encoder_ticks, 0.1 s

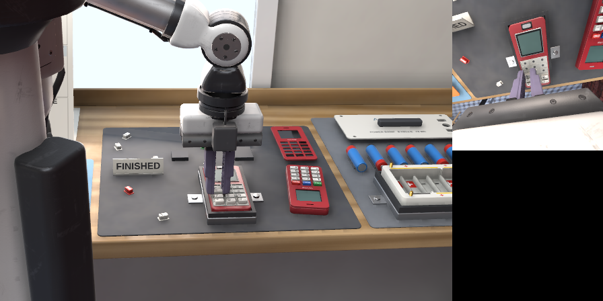R joints -52 109 103 120 79 69 -96, 662 -37 40, 0 0 -100, 55 -84 0, 12. Torso joints 595. Base. Camera -142 -391 554, 82 35 -46, 42 -91 5
1452,3289,3223,3408,2950,2837,954,12,595,0,0,2048

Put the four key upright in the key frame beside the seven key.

1452,3287,3225,3406,2951,2836,958,9,595,0,0,2048
